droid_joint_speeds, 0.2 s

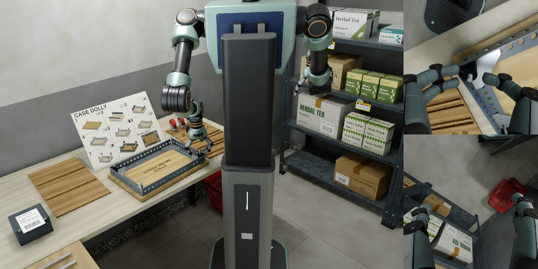R joints 20 10 89 10 -109 -90, 514 -300 221, 0 0 -100, 0 100 0, 126, tips 0 -75 146, 12 74 147, -12 74 147. L joints -54 3 119 4 -65 -66, 109 239 62, 1 -4 -100, -40 92 -4, 33, tips 0 26 129, 12 -24 131, -12 -25 131. Torso joints 917. Base. Camera -1275 -48 895, 87 17 -46, 16 -99 -6

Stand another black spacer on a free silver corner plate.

[0.00, 0.00, 0.00, 0.00, 0.00, 0.00, 0.00, 0.000, 0.000, 0.000, 0.000, 0.000, 0.000, 0.000, 0.000, 0.000, -0.04, 0.08, 0.35, 0.04, -0.31, 0.07, 0.74, 0.000, 0.000, 0.000, 0.000, 0.000, 0.000, 0.000, 0.000, 0.000, 0.000, 0.000, 0.000, 0.00]
